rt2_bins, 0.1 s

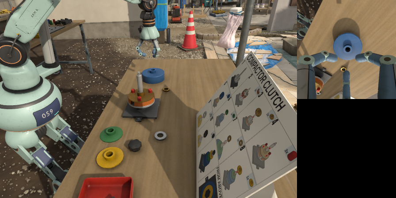R 418 395 133, 1 0 -100, 89 45 1, 48, tips 0 -32 132, 28 16 132, -28 16 132. Base. Camera 837 -500 480, -38 76 -52, 91 42 -6

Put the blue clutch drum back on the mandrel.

0 128 129 121 127 128 130 168 128 128 128 128 128 128 128 128 128 128 128 128
